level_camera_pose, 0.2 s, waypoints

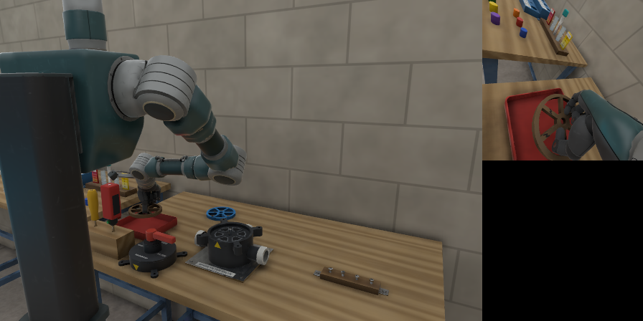R -356 473 1138, 0 100 -1, -18 1 98, 16, tips 17 25 107, 17 67 108, 6 45 62, -10 43 56, -22 42 51. Base. Camera 538, 0 24 97, 100 1 0
R411618534500600499482501598016t500500500i500500500m500500500r500500500l500500500 B500500500

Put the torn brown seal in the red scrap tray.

R411622535499600500481500598001t500505498i501493497 B499500499
